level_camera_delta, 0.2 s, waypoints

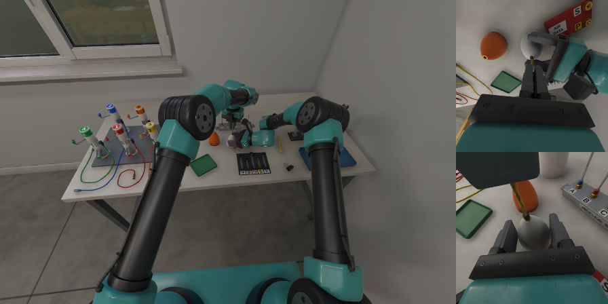R 25 691 702, -88 34 34, 36 0 93, 58. L 23 594 703, 1 100 0, 92 -1 -39, 3. Camera 739, 0 75 66, 100 0 0

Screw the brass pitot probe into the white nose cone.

R500500500500500500490 L499501500500501500497
